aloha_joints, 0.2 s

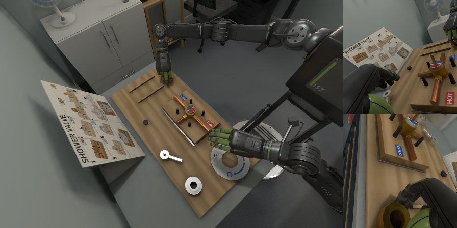R joints 33 67 -10 54 97 -95 -86, 411 -575 37, 0 0 -100, 50 87 0, 50, tips 15 13 124, 24 78 126, 6 77 126, -10 40 65, -21 39 58. L joints 56 17 -53 107 53 -59 21, 463 -114 149, 8 -44 -89, -56 72 -41, 96, tips 15 12 123, 21 -106 124, 4 -106 125, -13 -107 122, -28 -104 102. Torso joints 394. Camera 707 -55 720, -22 -41 -88, -81 58 -7
[0.972, 0.296, -0.930, 1.872, 0.923, -1.026, 0.366, 1.00, 0.015, 0.012, 0.123, 0.021, -0.106, 0.124, 0.004, -0.106, 0.125, -0.013, -0.107, 0.122, -0.028, -0.104, 0.102, 0.575, 1.174, -0.181, 0.936, 1.692, -1.664, -1.495, 0.52, 0.015, 0.013, 0.124, 0.024, 0.078, 0.126, 0.006, 0.077, 0.126, -0.010, 0.040, 0.065, -0.021, 0.039, 0.058, 0.394]

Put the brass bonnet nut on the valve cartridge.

[0.972, 0.296, -0.930, 1.871, 0.922, -1.026, 0.366, 1.00, 0.015, 0.012, 0.123, 0.021, -0.106, 0.124, 0.004, -0.106, 0.125, -0.013, -0.107, 0.122, -0.028, -0.104, 0.102, 0.575, 1.173, -0.181, 0.936, 1.692, -1.664, -1.496, 0.35, 0.016, 0.037, 0.120, 0.023, 0.066, 0.124, 0.006, 0.064, 0.123, -0.010, 0.040, 0.062, -0.020, 0.039, 0.056, 0.394]
